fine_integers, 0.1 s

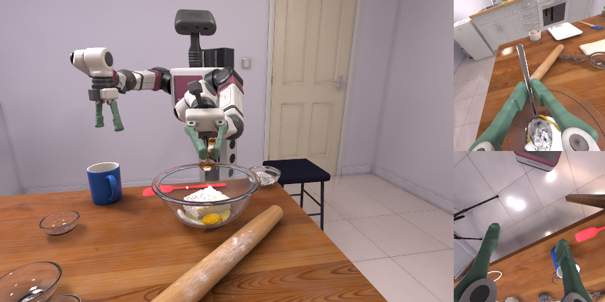R 539 40 169, 0 0 -100, 0 100 0, 100. L 623 535 182, 64 62 -45, 69 -72 0, 7. Camera 1017 857 328, -79 -55 -28, -57 82 0
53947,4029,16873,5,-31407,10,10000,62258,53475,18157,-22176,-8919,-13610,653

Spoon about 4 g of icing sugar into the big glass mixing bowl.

53959,3999,16864,1,-31415,3,10000,61624,52758,18908,-20765,-8343,-15101,2
